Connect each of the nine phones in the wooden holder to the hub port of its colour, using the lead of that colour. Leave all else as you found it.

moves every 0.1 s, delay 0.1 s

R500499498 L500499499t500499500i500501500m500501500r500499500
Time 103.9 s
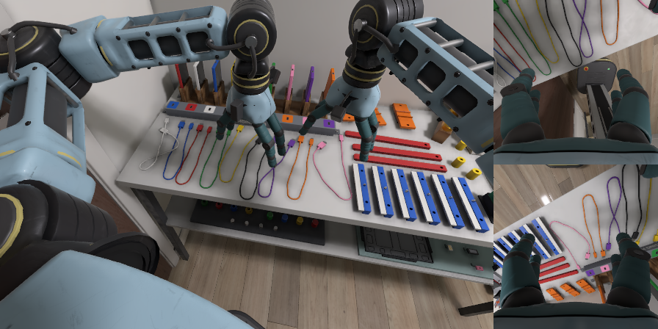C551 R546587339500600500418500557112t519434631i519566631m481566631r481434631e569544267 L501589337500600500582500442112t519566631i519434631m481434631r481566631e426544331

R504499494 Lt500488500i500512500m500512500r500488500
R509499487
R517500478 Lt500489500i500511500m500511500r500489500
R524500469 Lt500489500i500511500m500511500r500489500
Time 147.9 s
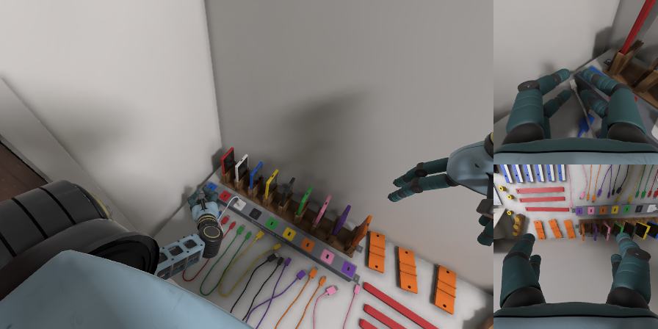C551 R579587298500600500418500557112t519434631i519566631m481566631r481434631e612547231 L461682362477539589597500525014t519515631i519485630m481486630r481514630e429617270

L499511506498500499500i500498501
L499509503
L499507501
L497504498
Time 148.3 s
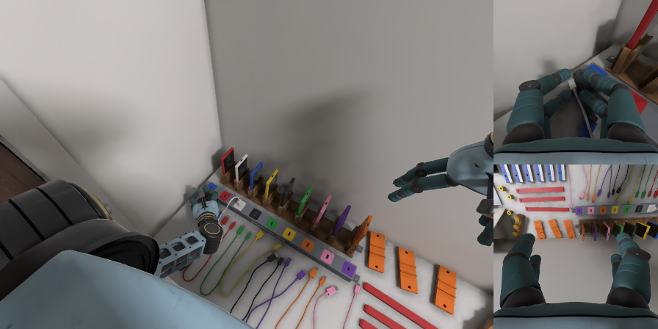C551 R579587298500600500418500557112t519434631i519566631m481566631r481434631e612547231 L460686364477541588597500525015t519516631i519485631m481485631r481515631e430617272

L495502496501500500500
L492500494
L491500494501500501500
L492499495
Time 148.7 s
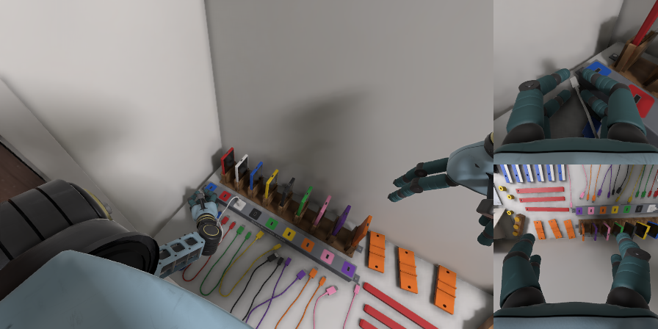C551 R579587298500600500418500557112t519434631i519566631m481566631r481434631e612547231 L458687363477540589597500525016t519516631i519484631m481484631r481516631e429617271

L494499496501500500500
hold
hold
hold
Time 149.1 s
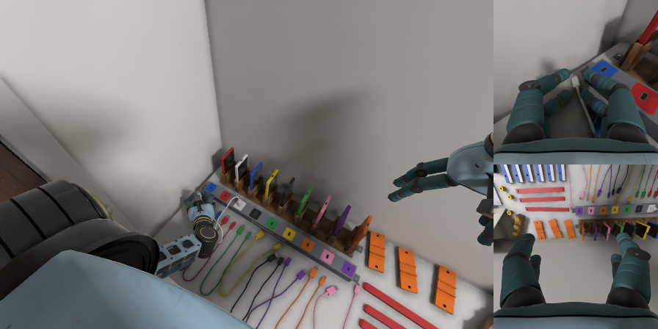C551 R579587298500600500418500557112t519434631i519566631m481566631r481434631e612547231 L457687362477540589597500525016t519516631i519484631m481484631r481516631e428616270

hold
L499499501501500500500
L499499503502499501500
L498499506
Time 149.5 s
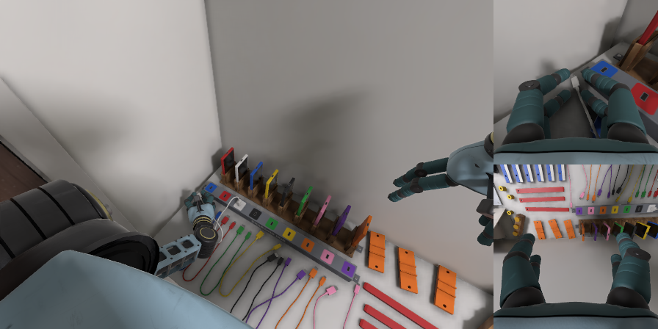C551 R579587298500600500418500557112t519434631i519566631m481566631r481434631e612547231 L456687363477539589597500525016t519516631i519484631m481484631r481516631e429616271

L498499507502498501500
L498499508502498501500
L498500507503498501500
L499501505
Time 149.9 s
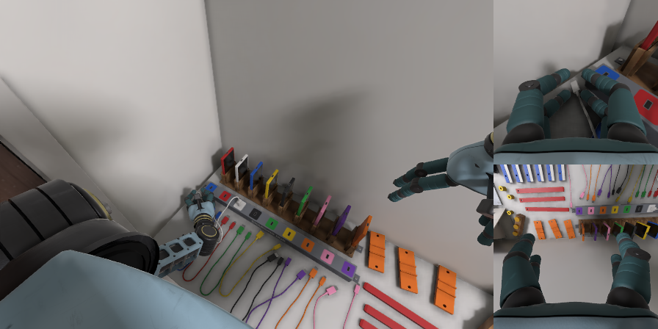C551 R579587298500600500418500557112t519434631i519566631m481566631r481434631e612547231 L456686365474536589596501527016t519516631i519484631m481484631r481516631e431617273

L499501504502499500500
L500501502
hold
hold
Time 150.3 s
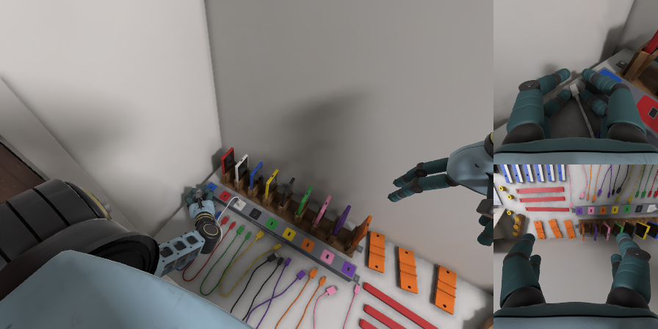C551 R579587298500600500418500557112t519434631i519566631m481566631r481434631e612547231 L456687367473534590596500528016t519516631i519484631m481484631r481516631e432618274

hold
L499499500
L498500501
hold
